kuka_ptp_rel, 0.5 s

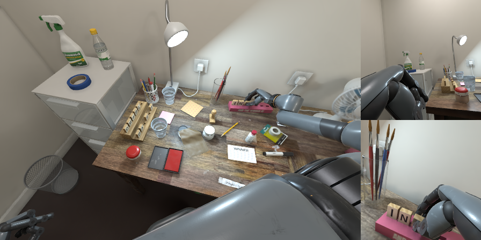R joints -11 81 -28 78 22 11 89, 514 -601 61, 38 29 -88, 88 -42 24, 7, tips 18 34 124, 24 57 124, 6 57 125, -14 43 56. L joints -63 40 10 121 -26 40 87, 295 317 135, 42 -64 -64, -84 -1 -55, 0, tips 24 -44 81, 23 -47 124, 6 -44 75, -13 -40 67. Torso joints 639. Base. Head -22 52. Camera 119 -28 637, 57 -23 -79, -38 -93 0

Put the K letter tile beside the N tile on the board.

R: PTP_REL {A1 17.78, A2 7.69, A3 -24.41, A4 -0.96, A5 -1.45, A6 -0.91, A7 11.32}
R: GRIP(0.0)
L: PTP_REL {A1 -0.11, A2 -0.06, A3 0.04, A4 0.09, A5 -0.02, A6 0.03, A7 -0.04}
